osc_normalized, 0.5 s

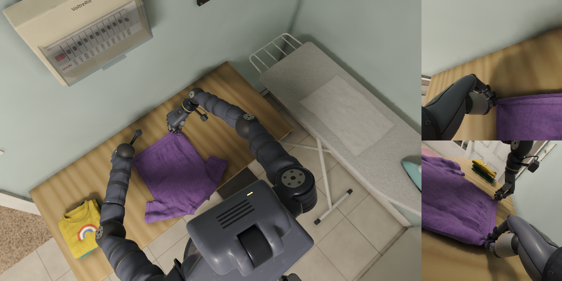R 622 -149 24, -3 18 -98, 13 98 17, 0, tips 16 38 125, 22 50 126, 8 50 127, -13 46 122, -27 49 110. L 632 106 25, -22 -10 -97, -88 -41 24, 0, tips 16 -46 123, 23 -52 126, 7 -45 125, -13 -47 122, -28 -49 109. Base. Camera 80 71 1266, 30 -24 -92, -62 -79 0

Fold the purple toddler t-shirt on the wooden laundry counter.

[0.000, 0.000, 0.000, 0.000, 0.000, 0.000, 1.00, 0.000, 0.000, 0.000, 0.000, 0.000, 0.000, 0.000, 0.000, 0.000, 0.000, 0.000, 0.000, 0.000, 0.000, 0.000, 0.019, 0.010, 0.009, 0.000, 0.000, 0.000, 0.38, -0.021, 0.334, 0.112, 0.020, -0.254, 0.056, 0.000, -0.224, 0.035, -0.004, -0.170, 0.009, -0.005, -0.164, 0.001, 0.000, 0.000, 0.000]
